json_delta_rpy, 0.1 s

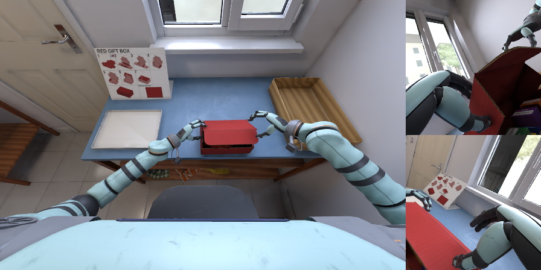R 387 -202 966, 15 53 -84, 87 33 36, 56, tips 13 5 104, 18 73 105, 4 73 105. L 415 4 888, 32 -78 -54, -55 31 -77, 44, tips 13 -11 104, 18 -69 105, 3 -68 105. Base. Head 0 56. Camera 99 -1 1407, 50 0 -87, 0 -100 0

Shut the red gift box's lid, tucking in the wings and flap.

{"right": {"position": {"x": -2.0, "y": 13.1, "z": -0.8}, "rotation": {"roll": -1.8, "pitch": 2.8, "yaw": -1.8}, "grip": 0.70}, "left": {"grip": 0.53, "index": {"index_x": -0.7, "index_y": 1.0, "index_z": 0.1}}}
